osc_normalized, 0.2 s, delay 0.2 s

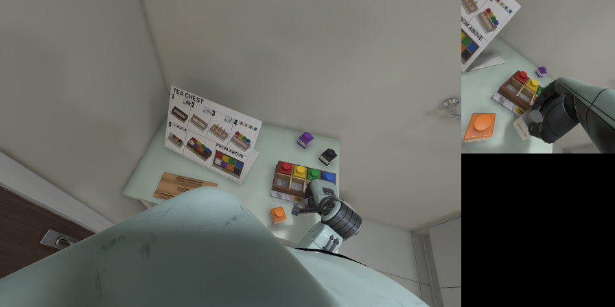R 451 183 128, 2 2 -100, 71 71 3, 25, tips 20 33 148, 30 78 150, 8 77 150, -13 51 67. Base. Head 62 57. Camera 63 62 893, 26 48 -84, 88 -47 0

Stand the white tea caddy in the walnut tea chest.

[0.002, 0.105, 0.035, 0.010, 0.002, -0.222, 0.82, 0.000, 0.000, 0.000, 0.000, 0.000, 0.000, 0.000, 0.000, 0.000, 0.000, 0.000, 0.000, 0.000, 0.000, 0.000, 0.000, 0.000]
